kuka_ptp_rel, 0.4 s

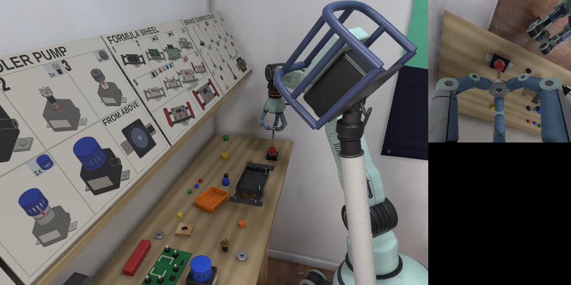R joints 31 10 71 8 86 -136, 463 -225 141, 1 0 -100, -26 96 0, 29, tips 0 -24 131, 19 10 131, -19 10 132. Torso joints 26. Base. Camera -172 880 691, 60 -67 -43, -76 -65 -4

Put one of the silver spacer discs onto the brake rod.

PTP_REL {A1 -0.14, A2 -0.04, A3 1.40, A4 -0.02, A5 -1.36, A6 -0.04}
GRIP(14.2)
